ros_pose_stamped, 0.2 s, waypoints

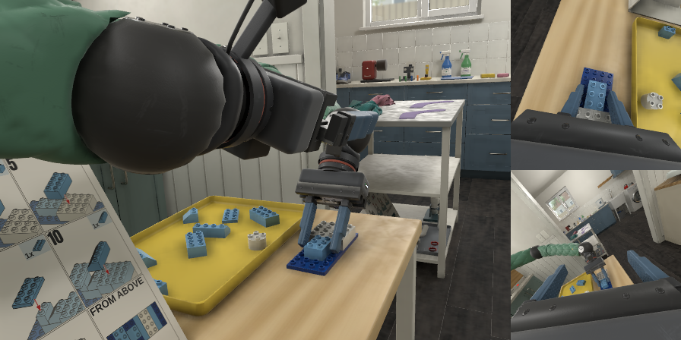R 829 -321 274, 40 91 -12, 85 -41 -33, 110. L 822 -97 26, -24 -62 -75, -93 36 0, 44. Base. Camera 851 -747 314, -19 95 -24, 98 17 -7
right_pose: {position: {x: 0.8285, y: -0.3210, z: 0.2742}, orientation: {x: -0.687, y: -0.297, z: -0.485, w: 0.452}}
right_gripper: {position: 0.1100}
left_pose: {position: {x: 0.8215, y: -0.0974, z: 0.0261}, orientation: {x: 0.530, y: -0.772, z: 0.200, w: 0.290}}
left_gripper: {position: 0.0443}
base: {forward: 0.0000, left: 0.0000, turn_left: 0.000}

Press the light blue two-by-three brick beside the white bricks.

right_pose: {position: {x: 0.8267, y: -0.3209, z: 0.2755}, orientation: {x: -0.687, y: -0.297, z: -0.485, w: 0.453}}
left_pose: {position: {x: 0.8198, y: -0.0981, z: 0.0318}, orientation: {x: 0.530, y: -0.772, z: 0.199, w: 0.289}}
base: {forward: -0.0001, left: 0.0000, turn_left: 0.000}
